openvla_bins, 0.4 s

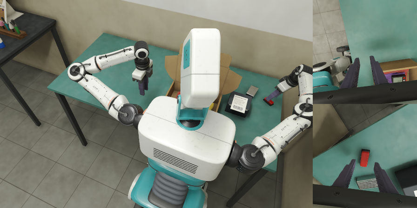R 681 -42 1279, -13 44 89, -87 38 -31, 53. L -65 -71 1142, 0 63 77, 41 -71 58, 30. Base. Camera 1018, 1 -63 -77

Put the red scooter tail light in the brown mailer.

128 138 141 128 128 128 107 128 128 128 128 128 128 59 128 128 128
